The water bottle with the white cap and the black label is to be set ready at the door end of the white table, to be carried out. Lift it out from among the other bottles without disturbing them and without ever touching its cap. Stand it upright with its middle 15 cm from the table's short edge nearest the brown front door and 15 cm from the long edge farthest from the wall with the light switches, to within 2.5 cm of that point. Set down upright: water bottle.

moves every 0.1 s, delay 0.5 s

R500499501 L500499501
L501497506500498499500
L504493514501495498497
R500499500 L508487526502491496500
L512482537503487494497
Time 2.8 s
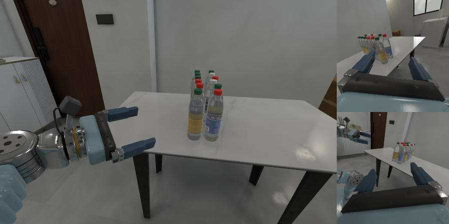C528 R573552261458507590583462541094e558562141 L484552330584507554549536421094e457569224

L516478546503483492500
L519476551504481491496
L522476551505480491500
L524476551506480492495
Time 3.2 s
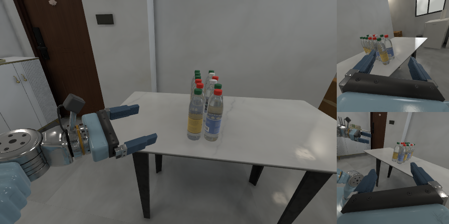C528 R573552262458507590583462541094e558562141 L484550333582505558552536423091e458568225

L525478546505480493500e499485520
L526481540505482494500e510482521
L525485533504484495500e532479516
L516491521502489496500e520486512
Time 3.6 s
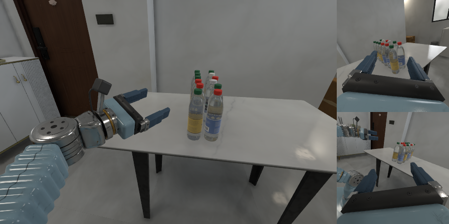C528 R573552261458507590583462541094e558562141 L491542350568495573571533437084e462562229

L506495509501495498500e492497508
Le471505507
Le470507507
Le475506507
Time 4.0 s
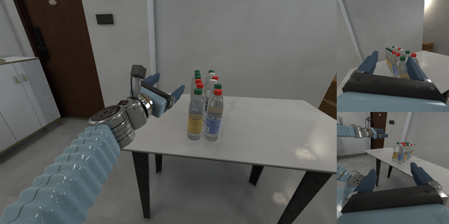C528 R573552261458507590583462541094e558562140 L501535367547485587586530458079e463556236

Le480505506
Le484504506
Le487504505
L501498501500499500496e494501504
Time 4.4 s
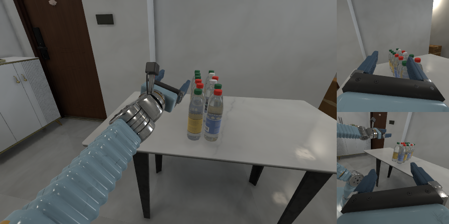C528 R573552261458507590583462542094e558562140 L504533371541483590589528465079e463553240

L510494508501495499500
L521489518502490498500
L526488524502487497496
L519492518502490498500
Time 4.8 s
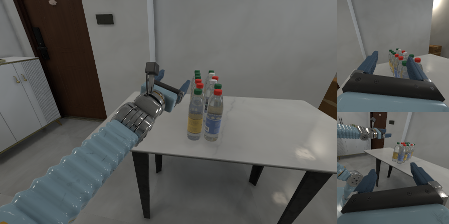C528 R573552261458507590583462542094e558562140 L503533370541483590589528465079e455555243

hold
hold
hold
hold
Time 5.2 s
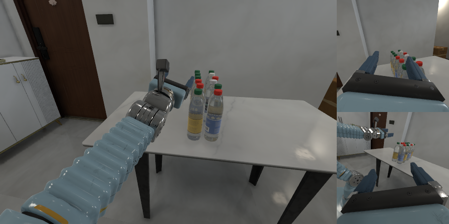C528 R573552261458507590583462541094e558562140 L508531375533481592592527473071e465551243

hold
hold
hold
L499498500
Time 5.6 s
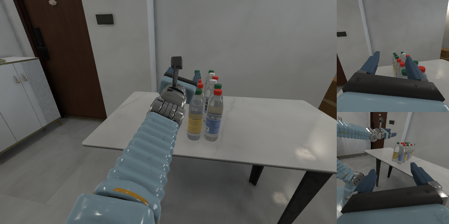C528 R573552261458507590583462541094e558562140 L512530378527479594594526479071e482547244

hold
hold
L499499501
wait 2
L500499500
L503499503498501500500
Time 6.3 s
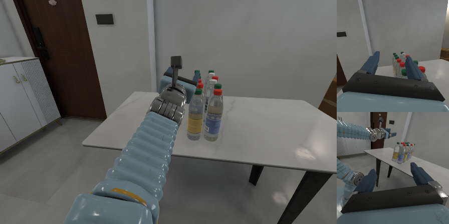C528 R573552261458507590583462542094e558562140 L512529378527479594594526479071e482547244

L508499508495503500500
L514500514493505501500
L520500518491506502500
L525499523489506504500
L528498526487506504500
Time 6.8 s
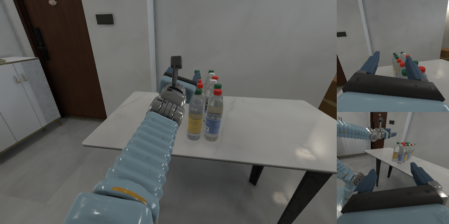C528 R573552261458507590583462542094e558562140 L512529378527479594594526479071e482547244

L529497530486505504500e479490553
L531496532486503504500e481492560
L529493534488499504500e488495566
L529491535490496503500e497498569
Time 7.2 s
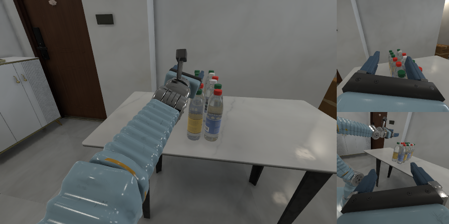C528 R573552261458507590583462542094e558562140 L518530383533489594592526470071e477545251

L528488536491492501500e507501570
L527486535493489498500e517503569
L525486533494486496500e526507565
L523487528496484494500
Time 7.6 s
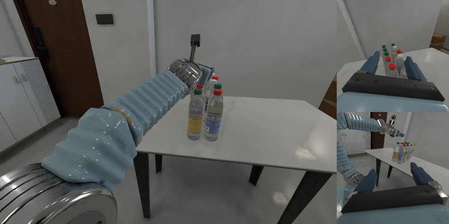C528 R573552261458507590583462541094e558562140 L529529395538508592589525461071e469541269

L520489522497482493500
L518492516498481491500
L516495510498481491500
L514498504499482491500
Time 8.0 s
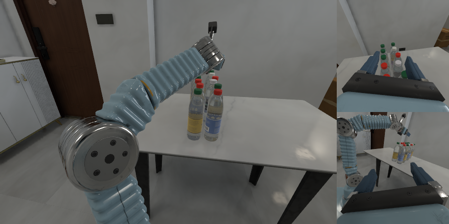C528 R573552261458507590583462541094e558562140 L540525408528519594592521468071e471541296

L512500500499483491500
L509502497499486492500
L506502496500489494500
L503501496500492497500
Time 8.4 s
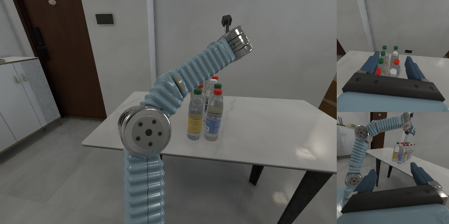C528 R573552261458507590583462541094e558562140 L548522416508523597599510489071e484545316

L502500498
hold
hold
hold
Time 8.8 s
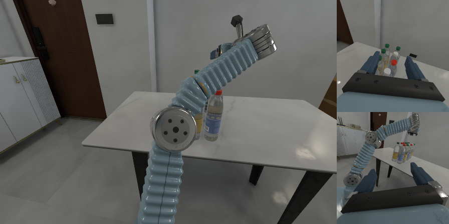C528 R572552261458507590583462541094e557562140 L553522417491525596600499510071e499550325

hold
hold
L499498499
hold
hold
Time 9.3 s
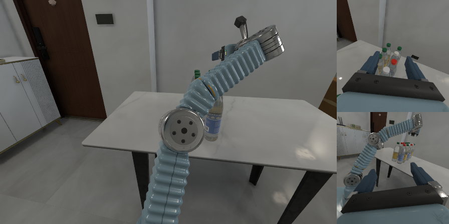C528 R572552261458507590583462542094e557562140 L554523416486525596599498515071e504552325

L504503496501498500492
L511508493502496500500
L520516490504492502500
L526521488505489503500
L529526486506487504500
L529527485507485503500
L525527486507484504500
L521525487507484504500
L515523489508484504500
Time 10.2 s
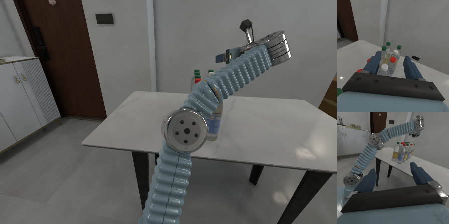C528 R572552261458507590583462542094e558562140 L558526414482523596598498519063e507552326

L510521491508484504500
L504518494507485504500
L500513496506487503500
L498509498504490502500
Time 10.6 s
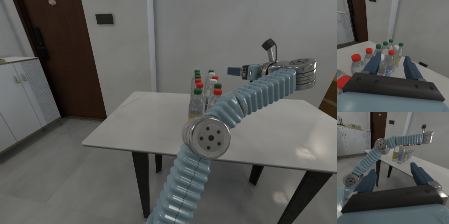C528 R572552261458507590583462542094e557562140 L569537409463513592593500537063e522559327

L498505498503494502500
L498502499502497501500
hold
hold
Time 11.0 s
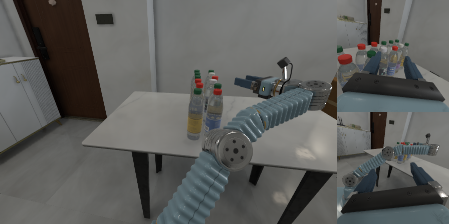C528 R572552261458507590583462541094e557562140 L573545405445502583583500555063e536568327

hold
L494501505499499500500
L490504510499497500500
L486507517500496500500
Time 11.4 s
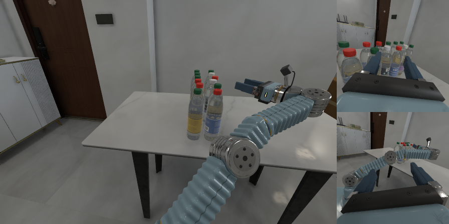C528 R572552261458507590583462541094e557562140 L573548405437497577578499563063e541573327

L485508519500496500500
L484506520500497500500
L485505520500498500500
L487503518500498500500
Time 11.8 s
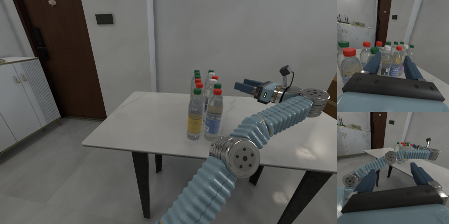C528 R572552261458507590583462542094e557562140 L572549406436497577577500564063e541573327

L487501516500498500500
L488500513500498500500
L488500511
L489500510500498500500
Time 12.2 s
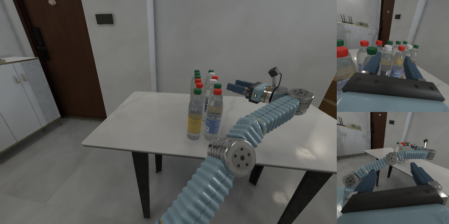C528 R572552261458507590583462542094e557562140 L567552413432497574574500568063e541576331

L488499509500498500500
L489500508500498500500
L488499506500498500500
L488499504500497500500
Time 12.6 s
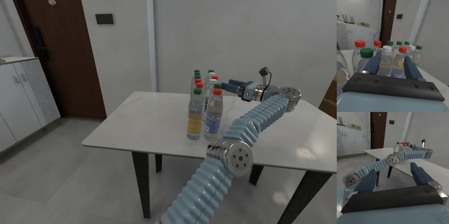C528 R572552261458507590583462542094e557562140 L562553419430497572572500570063e541580333

L488499502500497500500
L488499502500497500500
L488499502500497500500
L490501503
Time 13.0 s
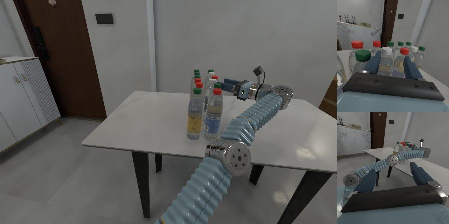C528 R572552261458507590583462542094e557562140 L558553423429497570570500571063e541582335

L491503504500498500500
L493506503500498500500
L495508503499497501500
L497508502
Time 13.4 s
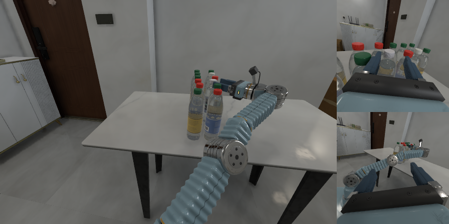C528 R572552261458507590583462542094e557562140 L554553424426497567567500574063e540582336

L497508501498498501500
L498510501498498501500
L499512501498498501500
L500514502498498501500
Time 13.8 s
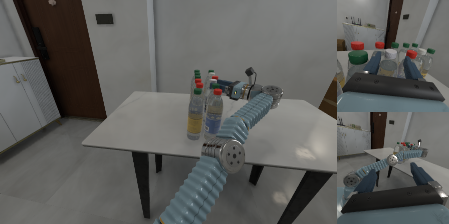C528 R572552261458507590583462542094e557562140 L552555425424497565565501576063e539583338

L499513502498498501500
L499511501498498500500
L499509500
L500507500499499500500
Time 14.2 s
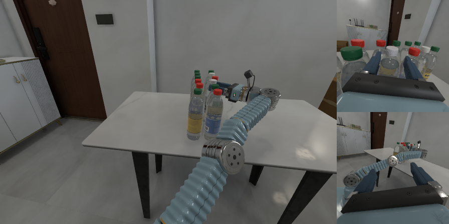C528 R572552261458507590583462541094e557562140 L551558426422496562562503578063e539585339

hold
L500502501499500500497
L499501500500501499509
L499500500500501499490
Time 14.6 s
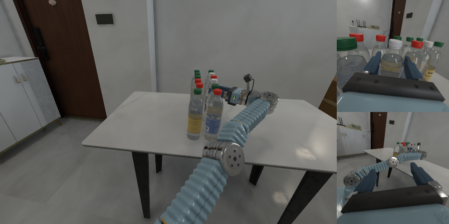C528 R572552261458507590583462542094e557562140 L551562426420496560560506580063e540587340

hold
hold
L500500500500500500503
hold
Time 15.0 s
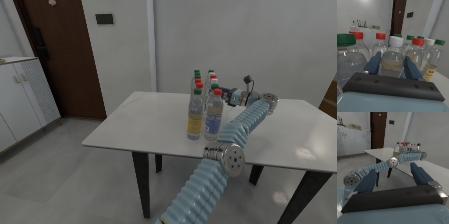C528 R572552261458507590583462542094e557562140 L551563426420496560560507580063e541588340

hold
L499499499
hold
hold
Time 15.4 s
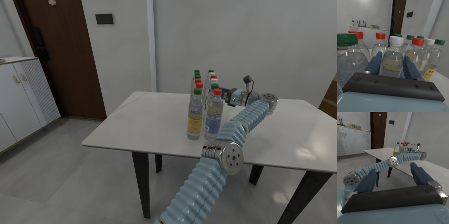C528 R572552261458507590583462542094e557562140 L551563426420496560560506580059e540587340

hold
L499498500500500500478
hold
hold
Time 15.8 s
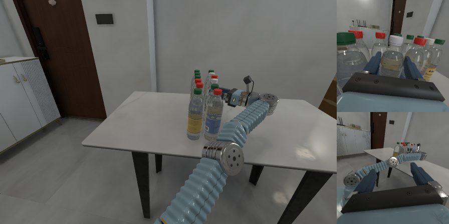C528 R572552261458507590583462542094e557562140 L551564426420496560560507580063e540587340

hold
L499498499500501499500
L499497499500502499500
L500494498
